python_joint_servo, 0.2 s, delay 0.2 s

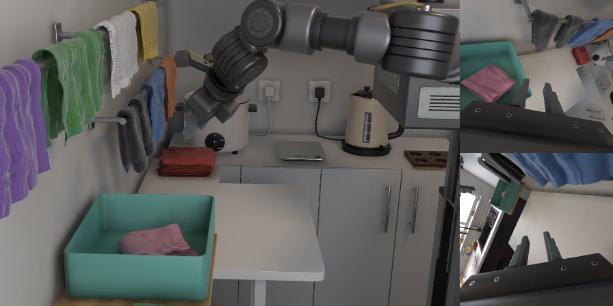R joints 74 52 -75 110 -43 7 -66, 554 -150 250, 25 77 -58, 62 -59 -51, 30. L joints 114 67 -108 98 -50 23 -77, 584 380 333, 40 -55 -73, -55 -79 28, 30. Torso joints 839. Base. Camera 497 1540 645, 2 -95 -30, -100 -2 1
right.servo_j([1.286, 0.910, -1.302, 1.917, -0.757, 0.120, -1.158])
right.gripper.move(0.030)
left.servo_j([1.984, 1.173, -1.884, 1.709, -0.879, 0.409, -1.351])
left.gripper.move(0.030)
torso.move(0.839)
base.move(0.000, 0.000, 0.000)

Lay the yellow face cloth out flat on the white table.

right.servo_j([1.280, 0.921, -1.244, 1.941, -0.638, 0.067, -1.274])
left.servo_j([1.959, 1.214, -1.853, 1.830, -0.669, 0.328, -1.362])
torso.move(0.841)
